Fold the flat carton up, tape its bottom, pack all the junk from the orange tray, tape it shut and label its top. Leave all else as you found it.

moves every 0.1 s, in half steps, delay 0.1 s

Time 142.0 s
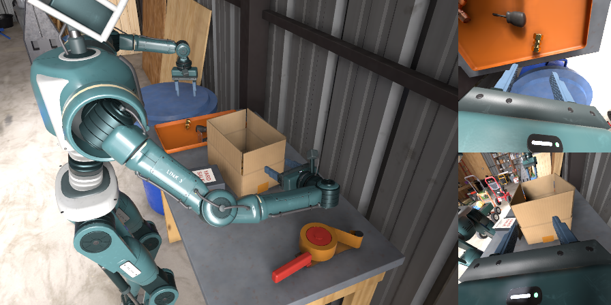C534 R538658467451519585586500550070e493640400 L452669617500600500400500507065e380599599

L501590466500496500500e514514501
L500610459499494501500
L502602463500494500500
L498596474
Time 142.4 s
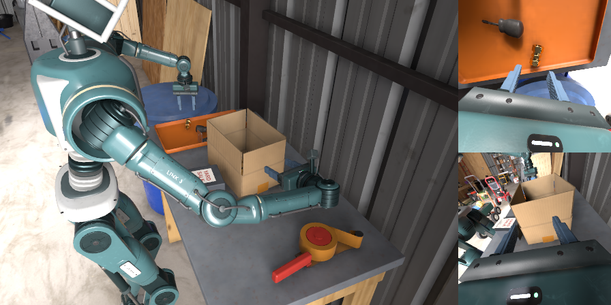C534 R538658467451519585586500550070e493641399 L452687611500600499400500503052e383602599

L499584484
L500562494
L501540499
L500520500
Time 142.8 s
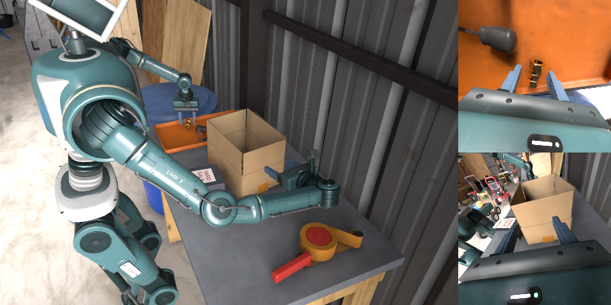C534 R538658467451519585586500550070e493641399 L452703608500600500400500503052e388608598

hold
hold
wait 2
L500498500500500500460
L500500500500500500460
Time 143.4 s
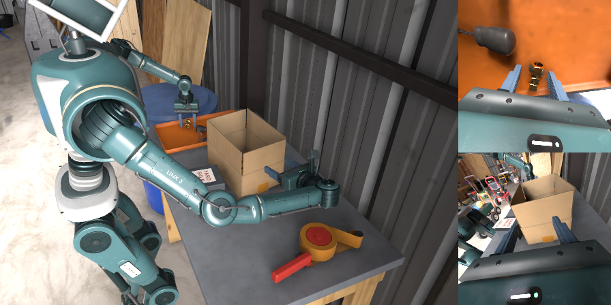C534 R538658467451519585586500550070e493641399 L452705607500600500400500503052e389609598

L500500500500500500460
L500500500500500500461
hold
hold
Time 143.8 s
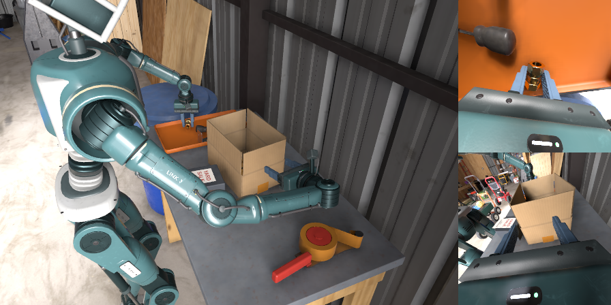C534 R538658467451519585586500550070e493641399 L452705607500600500400500503030e389609598

hold
hold
L503458497500498500500
L506412495501496499500
L515382484502492496500
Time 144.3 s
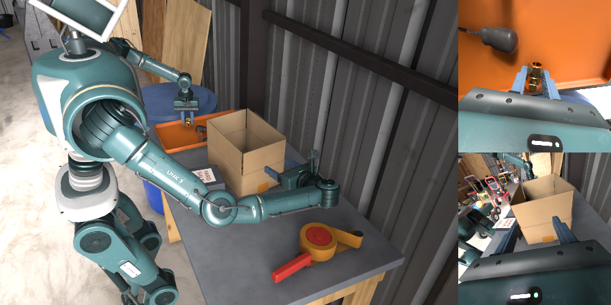C534 R538658467451519585586500550070e493641399 L453699607500600500400500502030e388608598

L524374473503488494500e476462503
L537378458502488493500e494468503
L551386446502486493500e511474503
L558400433502486493500e532484503
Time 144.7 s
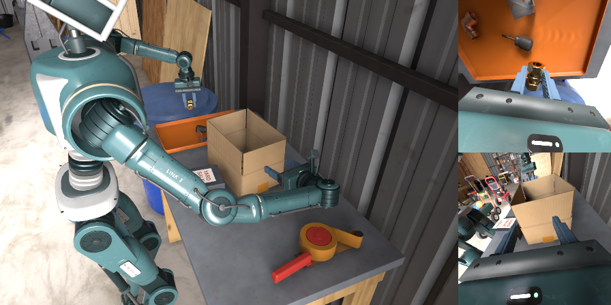C534 R538658467451519585586500550070e493640400 L459673600505600502400505494030e382600599

L566408426502488493500e548486502
L572420418502488493500e569486499
L578428410502488493500
L582440406502488493500
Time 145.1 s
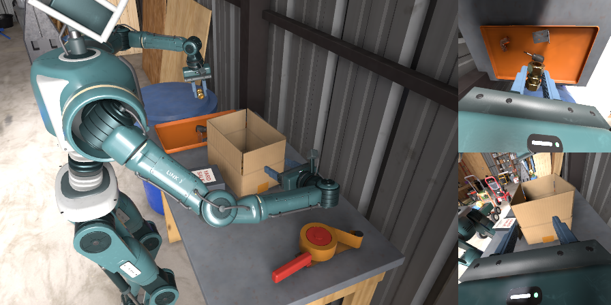C534 R538658467451519585586500550070e493641399 L473654584509599505402510484030e392597599

L586448402502488493500
L586460402502488493500
L588466401500488492500e608484458
L587476399500488492500e604486451
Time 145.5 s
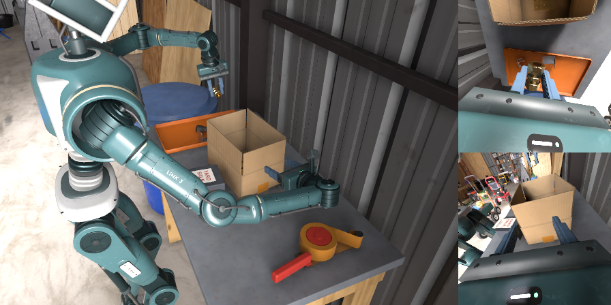C534 R538658467451519585586500550070e493641399 L491644563513599507404515476030e414595595

L590486396500486492500e605490439
L589500399502486490500e599496431
L588514401502486490500
L582540406502484487500
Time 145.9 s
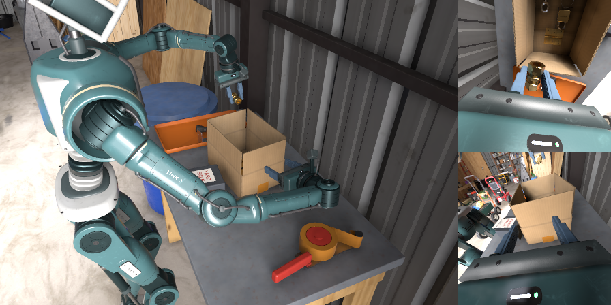C534 R538658467451519585586500550070e493640400 L510642541518598510408521466030e437592582

L572566418501482486500
L551598446500484489500
L528622472500488492500
L512634492e505564479
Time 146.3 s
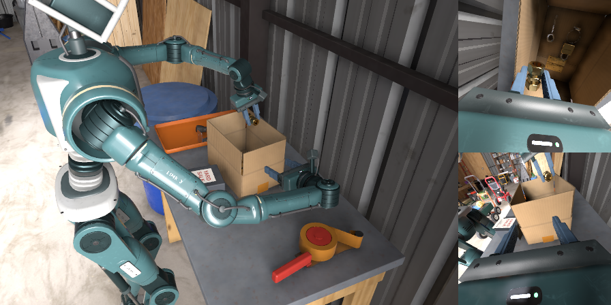C534 R538658467451519585586500550070e493641399 L524658526524596514415528455030e451599567

L503640500e498562483
L500638503e495564480
L497626503e495562477
L496600504
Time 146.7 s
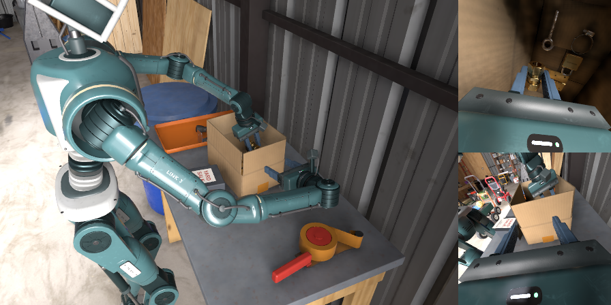C534 R538658467451519585586500550070e493640400 L525686525525596514416529454030e452613562

L497570503
L499534501
hold
L500500503
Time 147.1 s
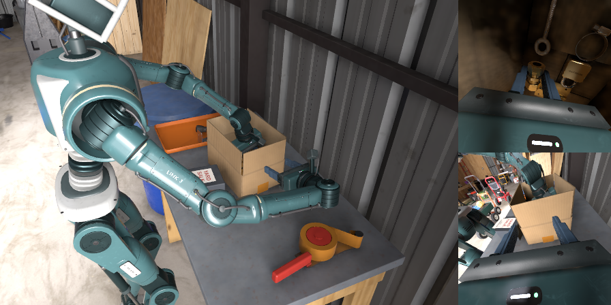C534 R538658467451519585586500550070e493641400 L524699525526596514416529454030e452621558

hold
L500500500500500500516
hold
hold
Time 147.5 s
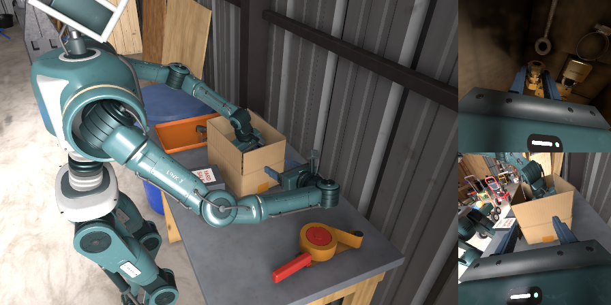C534 R538658467451519585586500550070e493640399 L524699525526596514416529454037e452621558

hold
hold
hold
L486448494500500500524
L475396488
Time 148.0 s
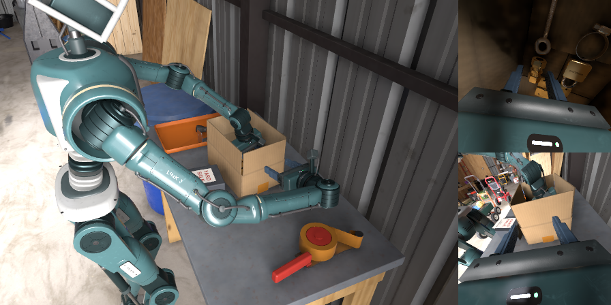C534 R538658467451519585586500550070e493640399 L524698525525596514416529454046e452621558

L481368491e498430540
L489370497
L496370501500496500500
L496372504496488498500
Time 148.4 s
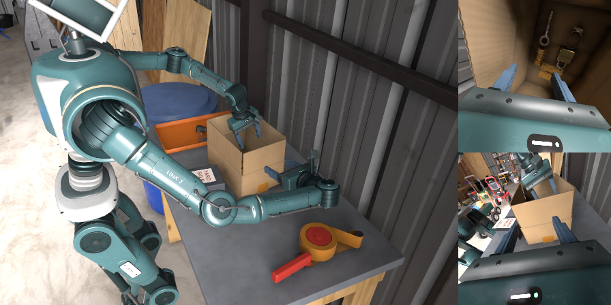C534 R538658467451519585586500550070e493641399 L520671524526596514416529454070e451609566

L491380519489466497500
L483394540483444496500
L473416568480432496500e465464545
L466438591479430495500
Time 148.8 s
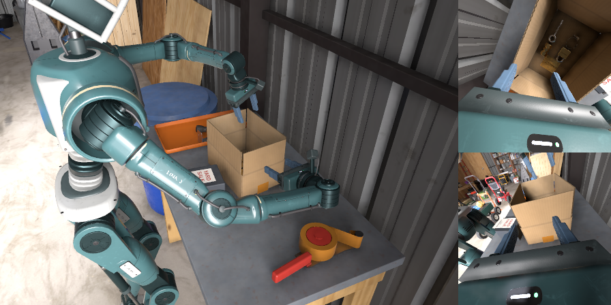C534 R538658467451519585586500550070e493641399 L518647530524596513434526429070e448598571

L461464609479432495500
L458486617480434496500
L455506620485438498500
L457520618485440498500e423512549
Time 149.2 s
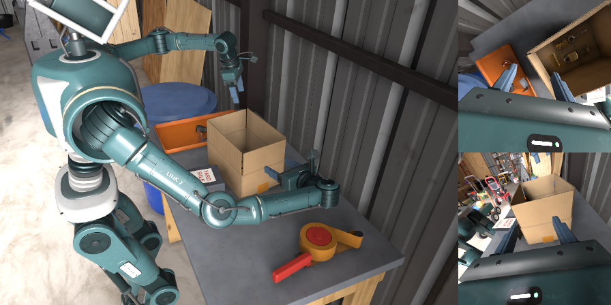C534 R538658467451519585586500550070e493641399 L509640553522597510479515403070e435596584

L458536617485438498500e426514541
L458550611486438497500e432518532
L461568603487436498500
L466582591485434498500
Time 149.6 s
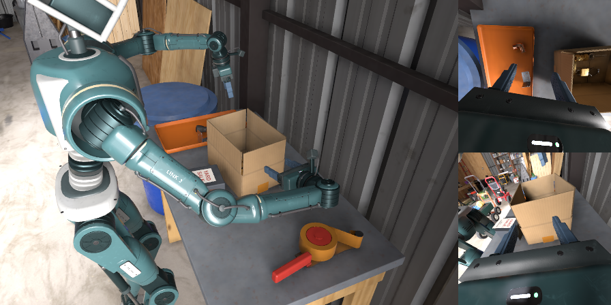C534 R538658467450519585586500550070e493640400 L500649578519598509525504403070e419600593

L476598568485432498500
L481606550487434498500
L490568525493460498500
L497524508497486500500
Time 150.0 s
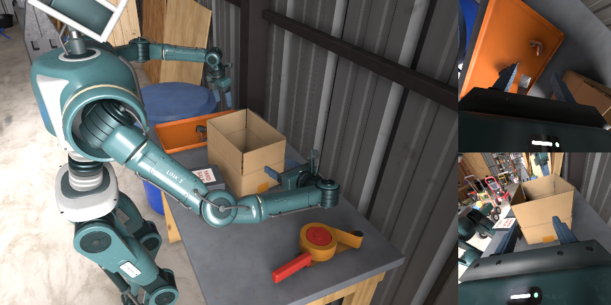C534 R538658467451519585586500550070e493640399 L495669591516598507567495426070e412608595

hold
hold
hold
hold
L519542509499496499500
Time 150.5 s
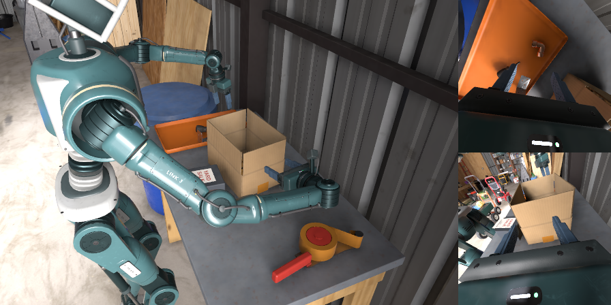C534 R538658467451519585586500550070e493640399 L495670592516599507568494427070e411609595

L537584520499492499500
L541604524500490500500e552540468
L540596523499490499500e554536464
L532592517499492499500e550538463
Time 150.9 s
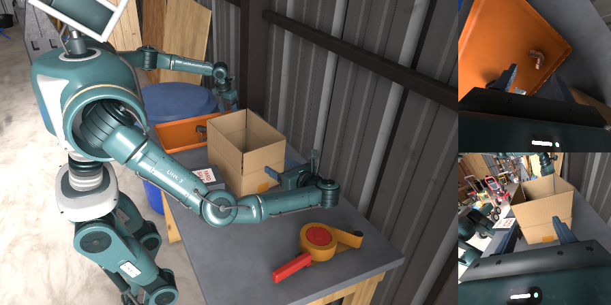C534 R538658467451519585586500550070e493640400 L502687596516599507572493431070e418615590

L523582514
L514562509
L508540503
L504518502
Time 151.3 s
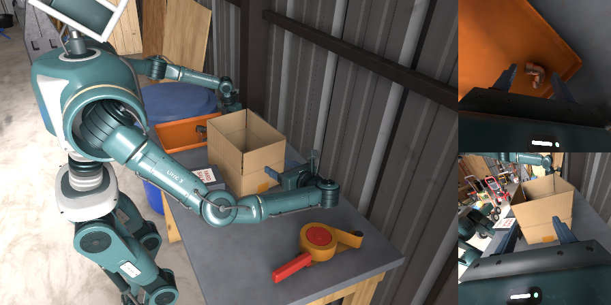C534 R538658467451519585586500550070e493640400 L506702598516599506574492433070e427622583

hold
hold
hold
L500500500500500500460
L500500500500500500460
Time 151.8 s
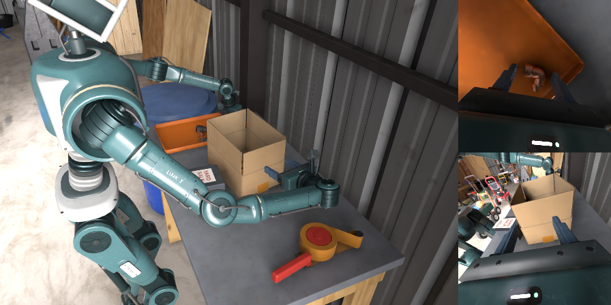C534 R538658467451519585586500550070e493640400 L507703598516598507574492433070e428623582

L500500500500500500460
L500500500500500500460
L500500500500500500460
L500500500500500500490
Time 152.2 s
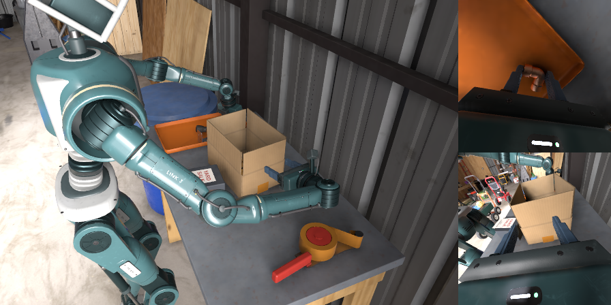C534 R538658467451519585586500550070e493640400 L507704598516598507574492433045e428623582

L500500500500500500490
L500500500500500500490
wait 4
L500460497500496500500
L499416493499492501500
L498386486496484504500
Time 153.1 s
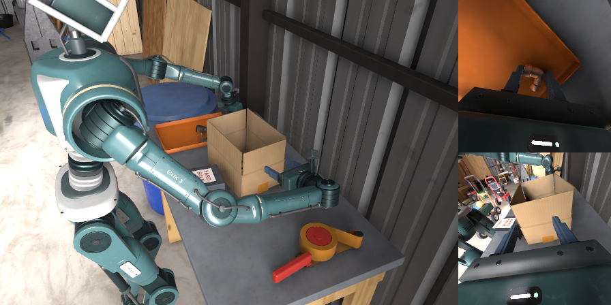C534 R538658467451519585586500550070e493640400 L507698598516598507575492435045e427622583

L497376476493474507500e493444522
L497376464491468508500e501444516
L495380450491466508500e504452510
L496386433491466508500e511458503
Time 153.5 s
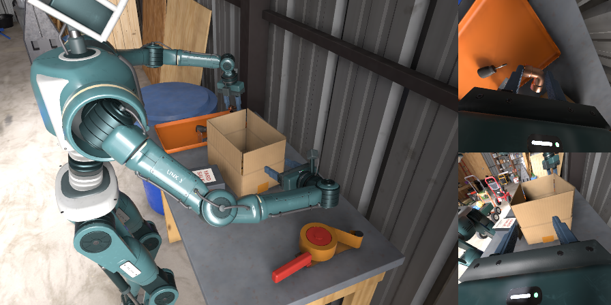C534 R538658467451519585586500550070e493640400 L506672592511599505587493451045e425611588

L495396421491464508500e519464497
L496406406493462510500e526466490
L493420395491462511500e532470484
L494434384492460512500
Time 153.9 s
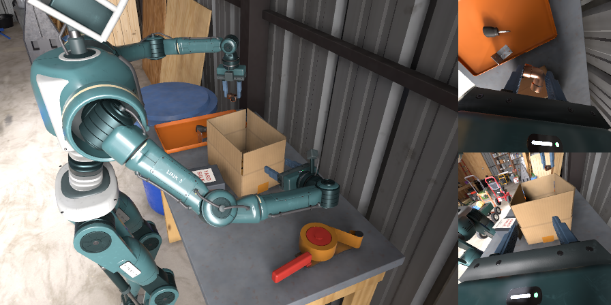C534 R538658467451519585586500550070e493640400 L505650574503600501597497476045e428603588

L494450378494456511500
L493474371495452513500
L491498372495450515500
L492534382495446518500
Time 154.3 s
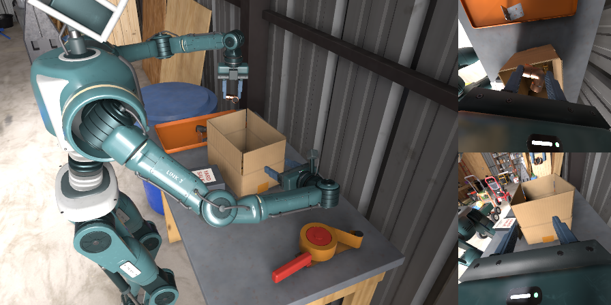C534 R538658467451519585586500550070e493640400 L503642548495600497599506508045e437600582

L494568402498444518500e539532456
L496602436499452514500
L497620467500466508500
L498632489500482506500
